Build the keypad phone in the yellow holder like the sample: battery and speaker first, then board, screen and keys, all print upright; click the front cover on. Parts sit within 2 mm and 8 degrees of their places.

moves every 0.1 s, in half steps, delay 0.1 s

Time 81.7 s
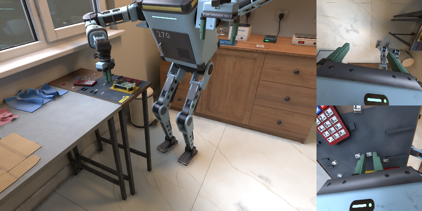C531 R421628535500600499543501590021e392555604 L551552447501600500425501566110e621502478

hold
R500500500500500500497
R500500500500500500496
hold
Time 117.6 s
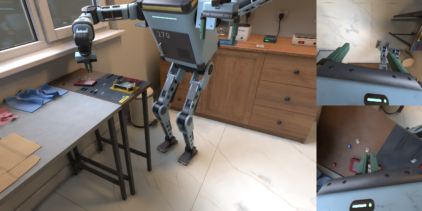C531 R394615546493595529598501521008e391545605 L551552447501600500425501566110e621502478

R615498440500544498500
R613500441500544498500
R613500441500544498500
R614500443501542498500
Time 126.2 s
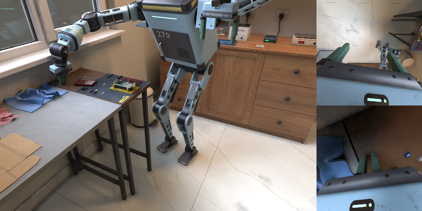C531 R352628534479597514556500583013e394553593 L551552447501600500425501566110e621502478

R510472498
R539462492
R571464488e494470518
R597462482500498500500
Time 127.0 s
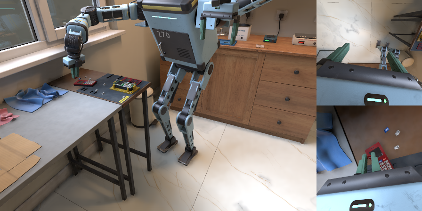C531 R378616529478597513554501584013e392545597 L551552447501600500425501566110e621502478

R626498477501496498500
R627502479500496498500e513500452
R627502479500496500500e516498447
R625500479500496500500e523504435
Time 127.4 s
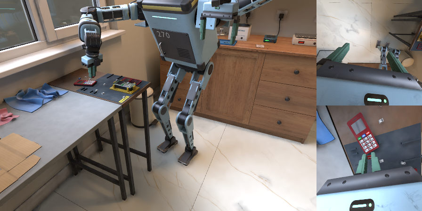C531 R405614525478597513551501586013e394545590 L551552447501600500425501566110e621502478

R624500477e528510431
R622500478501498498500e534510428
R618500479501496498500e541508424
R603504483
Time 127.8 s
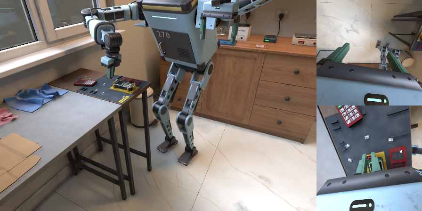C531 R431614520477597512549501587013e400546575 L551552447501600500425501566110e621502478

R579506486500498500500
R546514493
R520518497
R506516499
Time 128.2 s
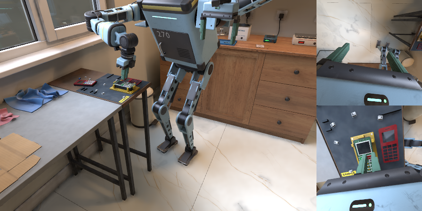C531 R449616518477596512548500588013e407548564 L551552447501600500425501566110e621502478

R502510500
R500506500
hold
hold
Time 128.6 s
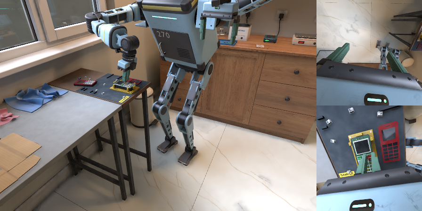C531 R449618517477597512548500588013e408550563 L551552447501600500425501566110e621502478

hold
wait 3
R500504502498500500500
R500508502
R500510502
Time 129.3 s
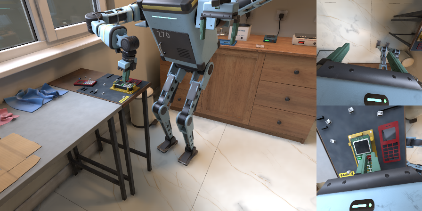C531 R449619518477597512548501588013e408550564 L551552447501600500425501566110e621502478

R498510500
R500508500
R500504500
R500502500
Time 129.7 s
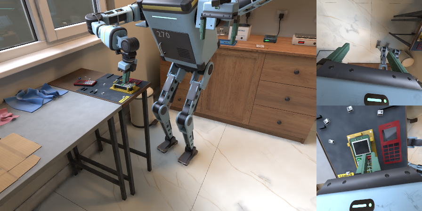C531 R449621518477597512548501588013e408551564 L551552447501600500425501566110e621502478

R500502500
hold
hold
R500500500500500500504
hold
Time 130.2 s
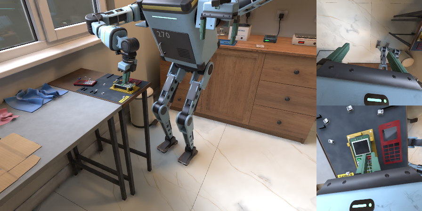C531 R449621518477597512548501588013e408551564 L551552447501600500425501566110e621502478

hold
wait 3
R498490499
R493480496500502500500
R473480482495510497500
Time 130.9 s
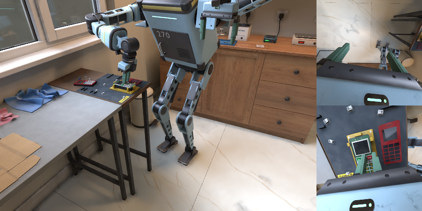C531 R449620518477597512548501588017e408551564 L551552447501600500425501566110e621502478

R449488467492518492504
R427496454486530487500
R417502447484540483500
R414508443483544482500
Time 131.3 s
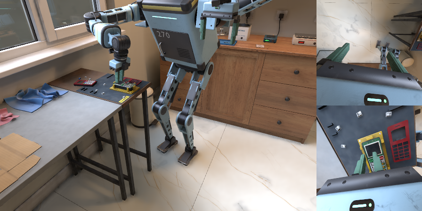C531 R439617511484598509559503581021e404550568 L551552447501600500425501566110e621502478

R419516448485540483500
R441526463488530486500
R463532476494518491500
R483528488497510497500
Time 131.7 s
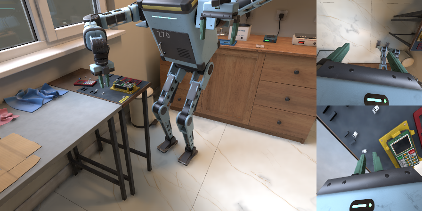C531 R423620501498600501580501560021e402554573 L551552447501600500425501566110e621502478

R494520493498504499500
R500514498
R500510500
hold
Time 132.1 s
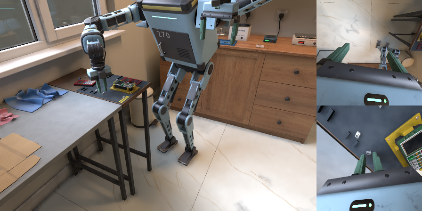C531 R421625499500600500582500557021e403557573 L551552447501600500425501566110e621502478

hold
hold
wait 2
R500506500
R500512500
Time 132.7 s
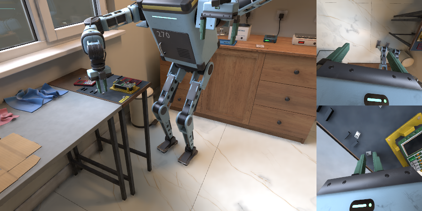C531 R421626499500600499582500557021e403557573 L551552447501600500425501566110e621502478

R500514500
R500510500
R500506500
hold
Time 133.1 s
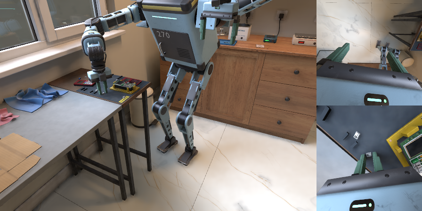C531 R421628499500600499582500557021e403558573 L551552447501600500425501566110e621502478

hold
R500500500500500500497
R500500500500500500496
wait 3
R500500500500500500497
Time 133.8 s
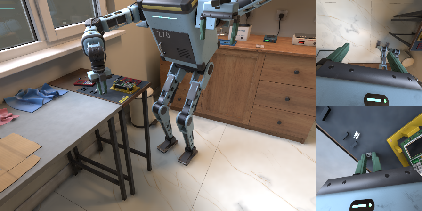C531 R421628499500600499582500557017e403558573 L551552447501600500425501566110e621502478

hold
R500500500500500500497
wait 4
R500488502
R505472503500498500500
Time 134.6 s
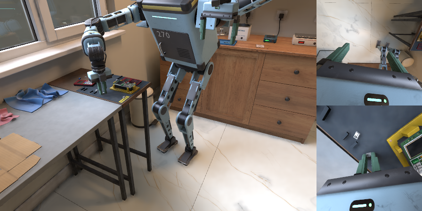C531 R421628499500600500582500557013e403558573 L551552447501600500425501566110e621502478

R523454509500490500500
R545446516500482500500e491466504
R573456529500470500500
R597472540500462500500
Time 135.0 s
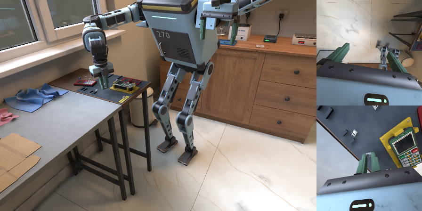C531 R426620501500600499578500562013e402554574 L551552447501600500425501566110e621502478

R608488545500458500500
R606498544502460500500
R587504536502470500500
R564508527502480500500
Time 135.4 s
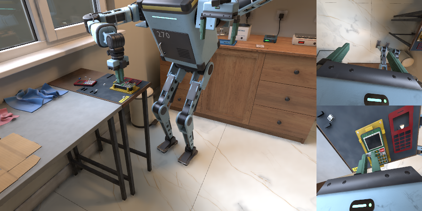C531 R447616510499600499557501582013e402552572 L551552447501600500425501566110e621502478

R537514516501488498500
R516516506500494498500
R504514501
R502510500
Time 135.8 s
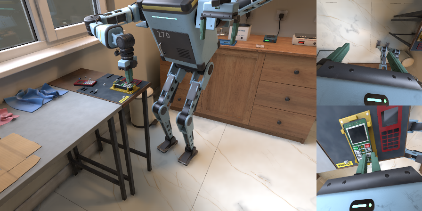C531 R456619514500600499548501588013e404555570 L551552447501600500425501566110e621502478

hold
hold
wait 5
R500502500
R500504500501500498500
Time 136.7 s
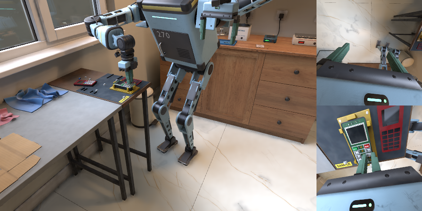C531 R456620514500600499548500588013e404555570 L551552447501600500425501566110e621502478

R500506500
R500506500
hold
R500502500
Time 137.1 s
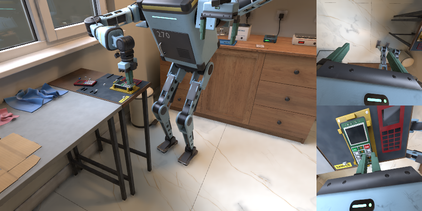C531 R456621514501600500548499588013e404556570 L551552447501600500425501566110e621502478

hold
hold
R500500500500500500504
hold
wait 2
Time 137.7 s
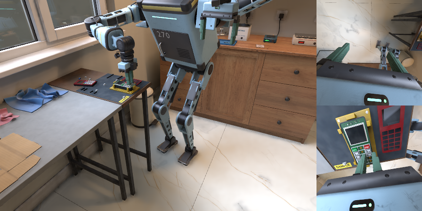C531 R456621514501600500548499588017e404556570 L551552447501600500425501566110e621502478

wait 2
R499486502500502500500
R493472504500510500500
R467470516500534500500
R442480531500558500505e468484555
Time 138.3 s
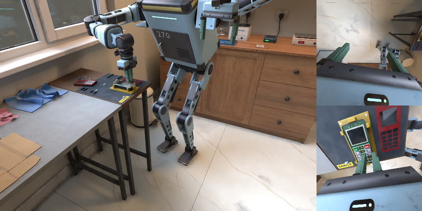C531 R455617514501600500553500585017e403555571 L551552447501600500425501566110e621502478

R426490541502576500500e464486571
R422498542502588500500
R425500539502592501500
R429500538500594502500
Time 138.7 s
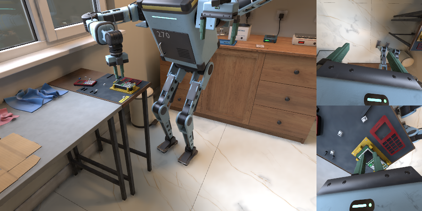C531 R439616523501600500591499541022e396552585 L551552447501600500425500566110e621502478

R433500537500594502500
R433502537502594500500
R434500535502592500500e490494558
R434500535500592502500e492492558
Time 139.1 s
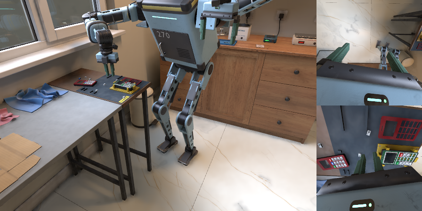C531 R425616531501600499596498473022e393553599 L551552447501600500425500566110e621502478

R434502535500594502500e495496555
R434506535500594500500e498500556
R434512535500594500500e500502549
R433518537500592502500e501504547
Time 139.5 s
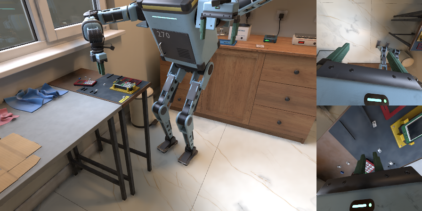C531 R411616538501600499557498418022e392552612 L551552447501600500425500566110e621502478

R427520539500592502500e503504547
R425524539500590500500e505504544
R431526538500578500500e505504536
R440524533500560500500
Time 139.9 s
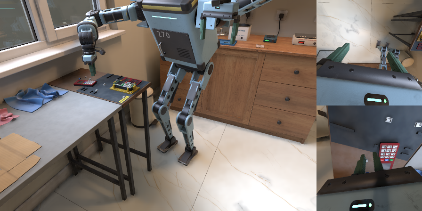C531 R395621546500600499493499400022e392553622 L551552447501600500425501566110e621502478

R460520522500538500500
R478516512500520502500
R491512504500508502500
R498510500
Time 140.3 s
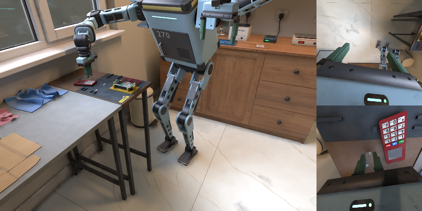C531 R388625550500600499468499405022e393554626 L551552447501600500425501566110e621502478

R500506500
hold
hold
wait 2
R500506500500502500500
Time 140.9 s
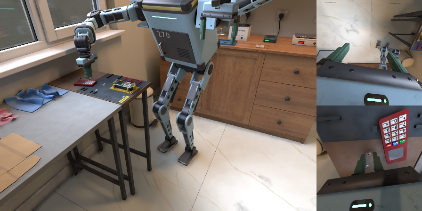C531 R388626550500600499468499405022e393554626 L551552447501600500425501566110e621502478

R499512502
R499514502502502500500
R500510500
R502506500500500500500
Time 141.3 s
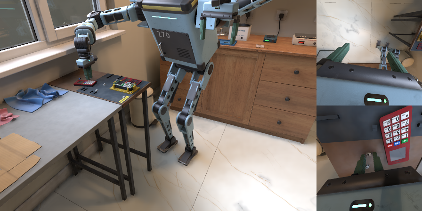C531 R387628550500600499466499406022e393555626 L551552447501600500425501566110e621502478

R500502500
hold
R500500500500500500497
R500500500500500500496
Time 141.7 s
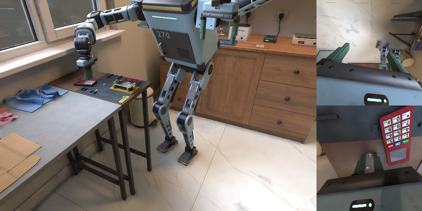C531 R387629550500600499467499406020e393555626 L551552447501600500425501566110e621502478

hold
R500500500500500500497
hold
R500500500500500500497
